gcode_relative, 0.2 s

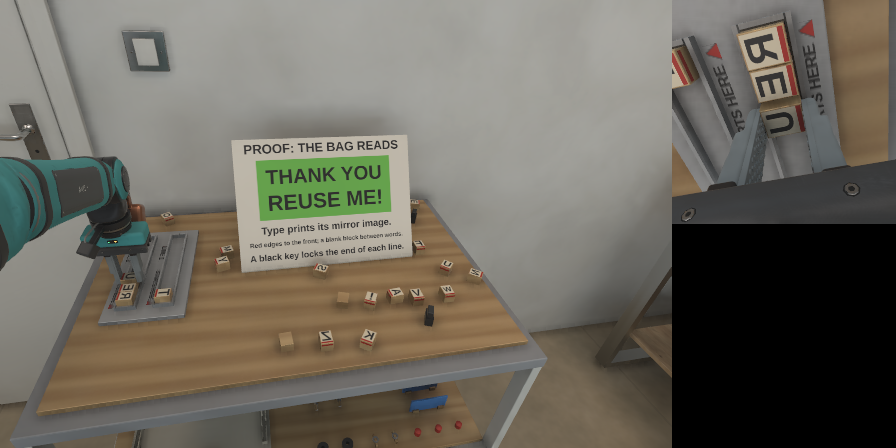R 711 120 54, 0 0 -100, -10 100 0, 29. Camera 47 -225 631, 82 -11 -56, -9 -99 5

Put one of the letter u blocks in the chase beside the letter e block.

G91 G1 X-1.3 Y-0.3 Z-2.9 A0.0 B0.0 C0.0 S20.0
